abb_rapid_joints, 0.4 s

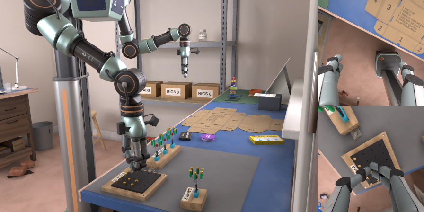R joints -27 53 79 58 -57 37, 258 -568 53, 0 0 -100, 67 -74 0, 0, tips 0 -9 146, 12 5 146, -12 8 147. L joints 3 18 109 19 -111 96, 420 312 209, 0 0 -100, 0 -100 0, 126, tips 0 75 145, 12 -74 147, -12 -74 147. Torso joints 830. Base. Camera 383 -1301 389, -7 97 -22, 100 6 -3
T_ROB_R: MoveAbsJ [-26.7,53.2,78.9,58.4,-57.1,37.2], vmax, fine, tool0;
T_ROB_R: g_MoveTo 0.0;
T_ROB_R: Set_thumb [0.0,-8.6,145.6];
T_ROB_R: Set_index [11.5,5.1,146.1];
T_ROB_R: Set_middle [-11.5,8.2,147.5];
T_ROB_L: MoveAbsJ [3.0,18.0,109.5,19.4,-111.5,96.4], vmax, fine, tool0;
T_ROB_L: g_MoveTo 126.1;
T_ROB_L: Set_thumb [0.0,75.1,145.4];
T_ROB_L: Set_index [11.5,-74.1,146.5];
T_ROB_L: Set_middle [-11.5,-74.1,146.5];
Set_torso [830.3];
Set_base [0.0,0.0,0.0];

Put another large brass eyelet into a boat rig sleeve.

T_ROB_R: MoveAbsJ [-31.8,59.7,90.2,59.5,-58.5,47.1], vmax, fine, tool0;
T_ROB_R: Set_thumb [0.0,-6.9,144.7];
T_ROB_R: Set_index [11.5,4.7,146.3];
T_ROB_R: Set_middle [-11.5,4.4,146.2];
T_ROB_L: MoveAbsJ [3.0,18.0,109.4,19.4,-111.4,96.4], vmax, fine, tool0;
